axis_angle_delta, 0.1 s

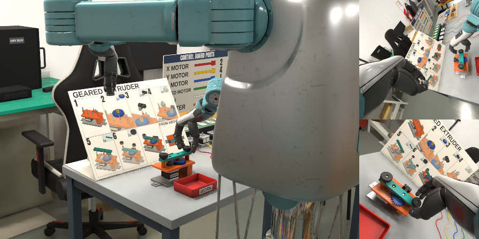R 487 -153 99, 0 0 -100, 100 -2 0, 38, tips 15 20 124, 21 73 125, 4 74 125. L 547 106 317, 0 0 -100, -71 71 0, 8, tips 16 -32 125, 22 -57 126, 4 -53 125. Base. Camera -515 912 581, 67 -69 -26, -71 -70 2

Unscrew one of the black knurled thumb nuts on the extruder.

right position: 0.0 0.0 0.0; rotation: 0.61 -0.78 -0.11 0.1; gripper: 3.9; thumb: 0.0 0.0 0.0; index: 0.0 0.0 0.0
left position: 0.0 0.0 0.0; gripper: 0.0; thumb: 0.1 -1.1 -0.3; index: -0.1 1.0 -0.4; middle: 0.0 0.1 -0.1
base: 0.0 0.0 0.0
